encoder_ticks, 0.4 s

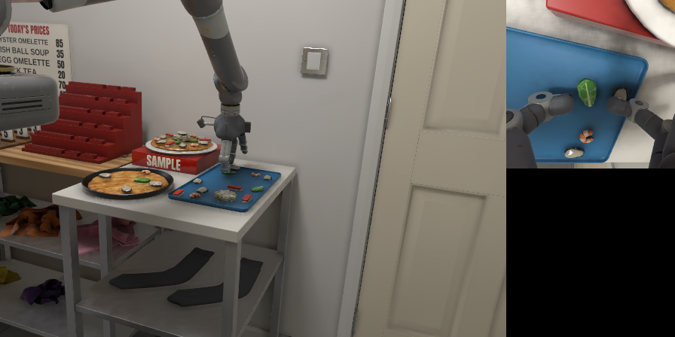R joints 29 67 26 73 -43 46 -23, 741 -151 31, 13 4 -99, 96 24 14, 40, tips 0 -33 158, 30 122 159, 0 30 160, -30 122 159. Torso joints 862. Base. Camera -378 -673 379, 90 35 -27, 38 -92 6
2382,2809,2341,2876,1564,2573,1787,40,0,-33,158,30,122,159,0,30,160,-30,122,159,862,0,0,2048

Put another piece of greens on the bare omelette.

2384,2829,2346,2868,1548,2564,1799,30,0,-28,158,30,125,156,0,25,160,-30,124,157,862,0,0,2048
